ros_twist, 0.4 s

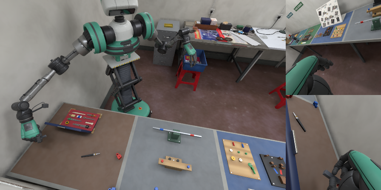R 319 -738 907, -1 -11 -99, 100 -7 0, 1, tips 18 34 106, 19 55 108, 7 45 63, -10 43 56, -22 42 51. L 397 358 1086, 1 0 -100, -100 0 -1, 96, tips 15 12 123, 21 -106 124, 4 -106 125, -13 -107 122, -28 -104 102. Base. Camera 911 -432 1659, -54 39 -74, 57 82 2

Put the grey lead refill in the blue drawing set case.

right_twist: {linear: {x: 0.018, y: 0.120, z: 0.118}, angular: {x: 0.01, y: 0.00, z: 1.14}}
right_gripper: {position: 0.000}
right_thumb: {thumb_x: 0.000, thumb_y: 0.000, thumb_z: 0.000}
right_index: {index_x: 0.000, index_y: 0.000, index_z: 0.000}
right_middle: {middle_x: 0.000, middle_y: 0.000, middle_z: 0.000}
right_ring: {ring_x: 0.000, ring_y: 0.000, ring_z: 0.000}
right_little: {little_x: 0.000, little_y: 0.000, little_z: 0.000}
left_twist: {linear: {x: 0.000, y: 0.000, z: 0.000}, angular: {x: 0.00, y: 0.00, z: 0.00}}
left_gripper: {position: 0.096}
left_thumb: {thumb_x: 0.000, thumb_y: 0.000, thumb_z: 0.000}
left_index: {index_x: 0.000, index_y: 0.000, index_z: 0.000}
left_middle: {middle_x: 0.000, middle_y: 0.000, middle_z: 0.000}
left_ring: {ring_x: 0.000, ring_y: 0.000, ring_z: 0.000}
left_little: {little_x: 0.000, little_y: 0.000, little_z: 0.000}
cmd_vel: {linear: {x: 0.000, y: 0.000}, angular: {z: 0.000}}
